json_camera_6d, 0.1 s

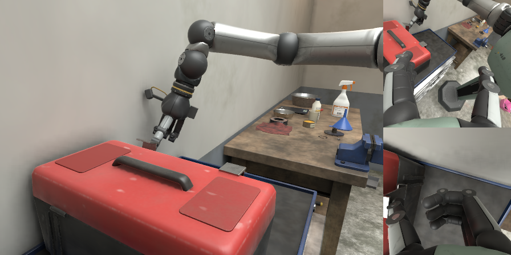R -84 46 753, -37 91 17, 15 -12 98, 56, tips 0 -95 133, 23 -22 98, 0 -22 98, -23 -22 98. L 241 -45 211, -6 18 98, 98 -19 10, 126, tips 0 76 145, 23 -74 147, 0 -74 147, -23 -74 147. Camera 403, 4 -95 -30
{"right": {"position": [-0.084, 0.046, 0.753], "rotation": [-0.916, -0.392, 0.087, 0.147, -0.125, 0.981], "gripper": 0.056, "thumb": [0.000, -0.095, 0.133], "index": [0.023, -0.022, 0.098], "middle": [0.000, -0.022, 0.098], "ring": [-0.023, -0.022, 0.098]}, "left": {"position": [0.241, -0.045, 0.211], "rotation": [-0.209, -0.964, 0.166, 0.976, -0.195, 0.097], "gripper": 0.126, "thumb": [0.000, 0.076, 0.145], "index": [0.023, -0.074, 0.147], "middle": [0.000, -0.074, 0.147], "ring": [-0.023, -0.074, 0.147]}}

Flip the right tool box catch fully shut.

{"right": {"position": [-0.092, 0.042, 0.737], "rotation": [-0.916, -0.392, 0.089, 0.149, -0.124, 0.981], "gripper": 0.051, "thumb": [0.000, -0.090, 0.136], "index": [0.023, -0.022, 0.098], "middle": [0.000, -0.022, 0.098], "ring": [-0.023, -0.022, 0.098]}, "left": {"position": [0.241, -0.045, 0.211], "rotation": [-0.207, -0.964, 0.165, 0.976, -0.193, 0.097], "gripper": 0.126, "thumb": [0.000, 0.076, 0.145], "index": [0.023, -0.074, 0.147], "middle": [0.000, -0.074, 0.147], "ring": [-0.023, -0.074, 0.147]}}
